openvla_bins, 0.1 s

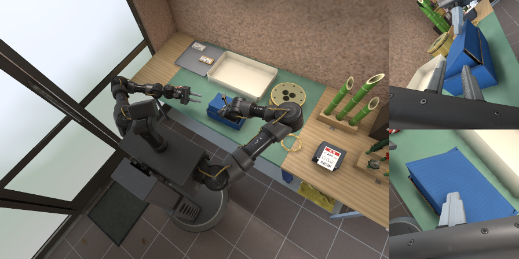R 186 -134 1245, 0 -25 97, 82 -56 -14, 0. L 32 -198 1311, 96 24 -16, -13 85 51, 28. Base. Camera 1217, -17 -44 -88

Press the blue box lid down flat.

128 129 130 128 128 128 0 128 128 128 128 128 128 65 128 128 128
